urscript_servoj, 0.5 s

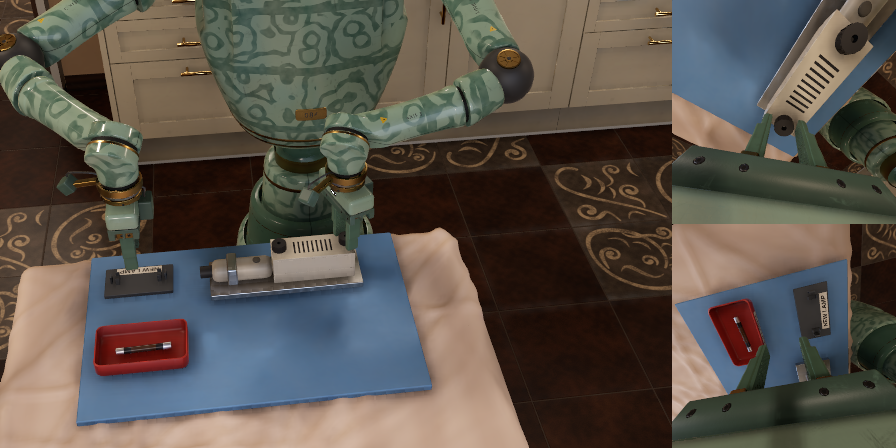R joints 65 60 -69 102 107 -105 -16, 456 -337 918, 0 -1 -100, -100 1 0, 42. L joints 77 16 -96 96 101 -98 43, 413 25 871, -1 0 -100, -94 -35 1, 34. Torso joints 355. Base. Camera 1635 -178 1949, -75 11 -65, 15 99 0
servoj([1.1339, 1.0472, -1.2053, 1.7877, 1.8627, -1.8406, -0.2773]) # right
rq_move(157) # right
servoj([1.3496, 0.2869, -1.6714, 1.6796, 1.7593, -1.7066, 0.7456]) # left
rq_move(177) # left
set_torso([0.355])
set_base([0.000, 0.000, 0.0000])

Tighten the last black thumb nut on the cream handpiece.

servoj([1.1327, 1.0463, -1.2056, 1.7867, 1.8612, -1.8395, -0.2780]) # right
rq_move(155) # right
servoj([1.4039, 0.2806, -1.7416, 1.6798, 1.7699, -1.6268, 1.9094]) # left
